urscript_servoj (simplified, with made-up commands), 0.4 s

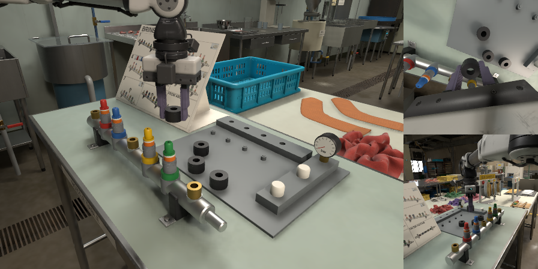R joints -69 102 90 121 80 84 -77, 651 58 128, 0 0 -100, 43 -90 0, 37. Torso joints 680. Base. Camera 262 -335 351, 70 56 -45, 63 -78 1
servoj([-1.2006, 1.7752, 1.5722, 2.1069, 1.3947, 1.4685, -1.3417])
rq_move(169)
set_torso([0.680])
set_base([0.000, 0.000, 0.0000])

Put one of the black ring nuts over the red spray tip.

servoj([-1.3749, 1.8578, 1.5387, 2.1078, 1.3016, 1.4621, -1.8747])
rq_move(200)
